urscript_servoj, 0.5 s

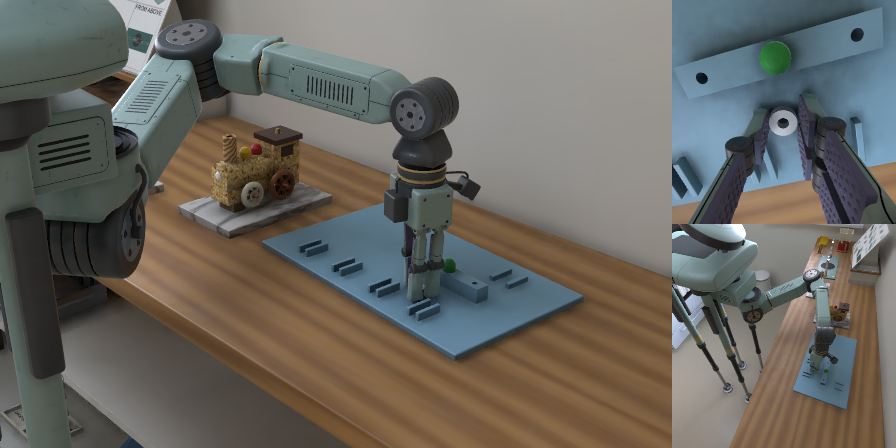R joints -44 108 85 116 72 86 -58, 638 -123 29, 0 0 -100, -25 -97 0, 24. Torso joints 617. Base. Camera -169 -967 632, 56 72 -41, 79 -62 1
servoj([-0.7627, 1.8793, 1.4906, 2.0300, 1.2633, 1.5012, -1.0123])
rq_move(204)
set_torso([0.617])
set_base([0.000, 0.000, 0.0000])

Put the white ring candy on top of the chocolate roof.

servoj([-0.7645, 1.8892, 1.4750, 2.0235, 1.2477, 1.5122, -1.0082])
rq_move(218)
